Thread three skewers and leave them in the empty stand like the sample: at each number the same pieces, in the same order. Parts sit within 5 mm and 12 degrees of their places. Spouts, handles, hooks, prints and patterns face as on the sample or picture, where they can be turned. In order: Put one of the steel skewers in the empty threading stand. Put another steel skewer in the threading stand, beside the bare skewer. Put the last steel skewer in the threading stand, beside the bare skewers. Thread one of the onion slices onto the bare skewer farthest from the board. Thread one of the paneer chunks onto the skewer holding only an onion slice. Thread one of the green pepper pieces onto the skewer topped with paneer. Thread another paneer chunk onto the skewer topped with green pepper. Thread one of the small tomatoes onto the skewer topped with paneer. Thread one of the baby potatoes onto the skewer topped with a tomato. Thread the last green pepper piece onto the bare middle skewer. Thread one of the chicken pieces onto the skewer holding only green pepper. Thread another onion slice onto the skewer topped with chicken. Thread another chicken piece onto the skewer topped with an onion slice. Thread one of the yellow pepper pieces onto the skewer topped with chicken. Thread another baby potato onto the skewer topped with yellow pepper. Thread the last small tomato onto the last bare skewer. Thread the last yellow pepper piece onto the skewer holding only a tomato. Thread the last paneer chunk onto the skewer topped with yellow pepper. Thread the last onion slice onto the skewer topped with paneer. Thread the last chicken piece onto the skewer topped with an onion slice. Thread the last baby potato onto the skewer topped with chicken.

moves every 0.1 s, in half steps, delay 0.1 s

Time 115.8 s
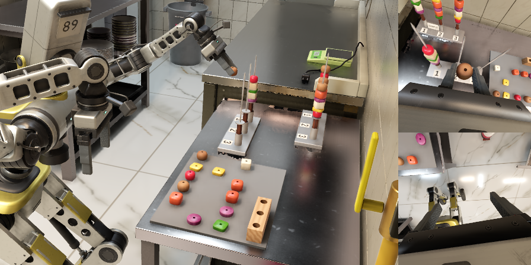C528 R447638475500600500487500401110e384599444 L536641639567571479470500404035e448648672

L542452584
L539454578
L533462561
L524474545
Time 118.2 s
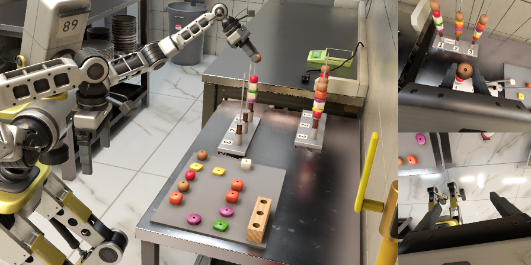C528 R447638475500600500487500401110e384599444 L558637660568570479471500404034e463639659

L501560501
L501560501
L500550500
L500538500
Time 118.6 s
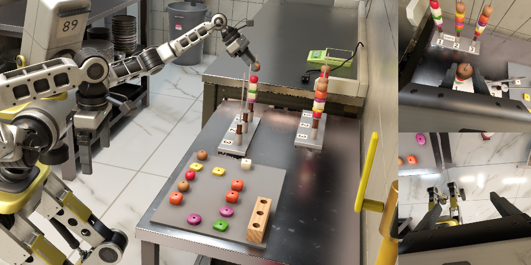C528 R447638474500600500487500401110e384599444 L558647660568570479471500404034e460646663

L500520500
hold
L501510501
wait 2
L501506501
L501502501500500503513
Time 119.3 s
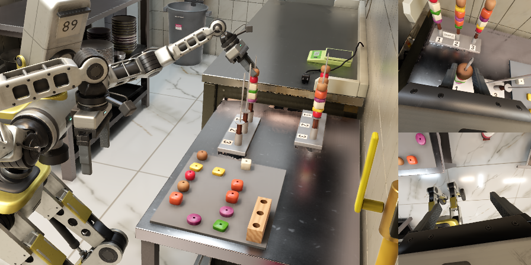C528 R447638474500600500487500401110e384599444 L558650660568570479471501404034e458648665

hold
L501498499
hold
L496498502
